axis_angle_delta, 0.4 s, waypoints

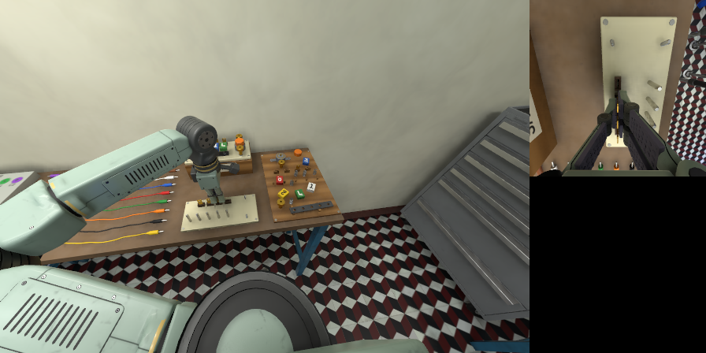R 601 105 40, 0 0 -100, -100 -2 0, 1. Base. Head -7 47. Camera 235 -10 517, 68 -8 -73, -12 -99 0

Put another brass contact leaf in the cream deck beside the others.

position: 0.0 0.1 -0.2; rotation: 0.97 0.19 0.16 0.1; gripper: 1.6
base: 0.0 0.0 0.0
head: 0.0 -0.1
